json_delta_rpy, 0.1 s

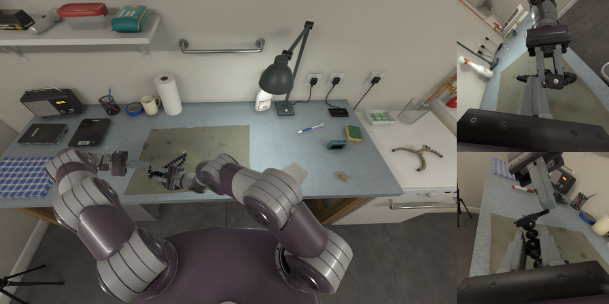R 433 300 109, 38 89 -26, 82 -19 55, 26. L 449 342 158, 8 -94 -32, -60 21 -77, 0. Camera 16 1 844, 58 -2 -81, -3 -100 0

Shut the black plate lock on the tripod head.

{"right": {"grip": 0.00}, "left": {"position": {"x": -3.2, "y": -2.7, "z": 0.8}}}
